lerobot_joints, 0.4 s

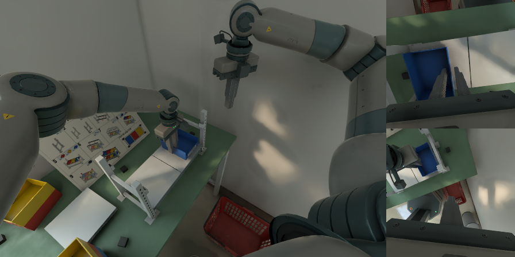R joints 101 63 -84 117 -78 102 -125, 505 -362 348, -1 0 -100, 0 -100 0, 0. L joints 96 -12 -121 70 -72 62 107, 594 -162 104, 0 0 -100, -53 85 0, 22. Torso joints 753. Base. Head -26 45. Camera 130 -39 701, 64 -31 -71, -44 -90 0
{"right_j1.pos": 101.2, "right_j2.pos": 63.4, "right_j3.pos": -84.3, "right_j4.pos": 116.9, "right_j5.pos": -78.3, "right_j6.pos": 101.9, "right_j7.pos": -125.2, "right_grip.pos": 0, "left_j1.pos": 95.7, "left_j2.pos": -11.5, "left_j3.pos": -121.2, "left_j4.pos": 69.8, "left_j5.pos": -71.8, "left_j6.pos": 62.0, "left_j7.pos": 107.0, "left_grip.pos": 17, "t1.pos": 753.5, "forward.pos": 0.0, "left.pos": 0.0, "turn_left.pos": 0.0, "pan.pos": -25.8, "tilt.pos": 44.7}

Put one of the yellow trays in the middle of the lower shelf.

{"right_j1.pos": 100.9, "right_j2.pos": 57.9, "right_j3.pos": -84.2, "right_j4.pos": 121.9, "right_j5.pos": -76.9, "right_j6.pos": 99.8, "right_j7.pos": -105.1, "right_grip.pos": 12, "left_j1.pos": 100.5, "left_j2.pos": -8.4, "left_j3.pos": -118.6, "left_j4.pos": 74.7, "left_j5.pos": -70.2, "left_j6.pos": 64.3, "left_j7.pos": 105.2, "left_grip.pos": 17, "t1.pos": 753.5, "forward.pos": 0.0, "left.pos": -0.1, "turn_left.pos": 0.0, "pan.pos": -25.8, "tilt.pos": 44.7}
